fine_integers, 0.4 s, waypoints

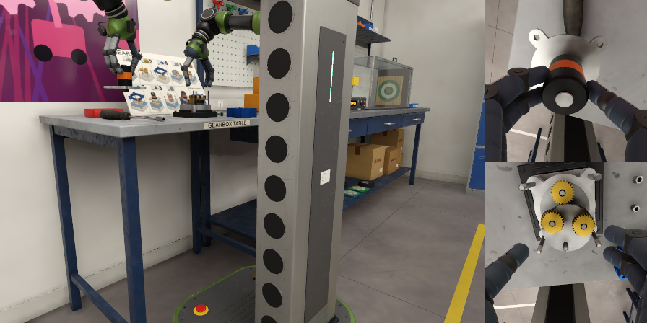R 401 -73 979, -1 0 -100, -1 -100 0, 73, tips 0 -46 145, 12 45 146, -12 44 147. L 377 225 1002, 0 0 -100, 28 -96 0, 32, tips 0 25 145, 12 -24 146, -12 -25 146. Base. Camera -528 671 918, 67 -72 -20, -73 -68 1
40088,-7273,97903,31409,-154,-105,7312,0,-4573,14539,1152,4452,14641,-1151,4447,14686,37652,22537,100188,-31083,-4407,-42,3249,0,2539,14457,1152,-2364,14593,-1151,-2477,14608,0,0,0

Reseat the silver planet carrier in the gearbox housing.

39977,-7304,97618,30305,-8130,54,7368,0,-4588,14533,1152,4490,14641,-1151,4471,14676,37588,22519,100358,-31081,-4406,-51,1802,0,-156,13384,1151,-10,13623,-1152,-17,13630,-3,6,0
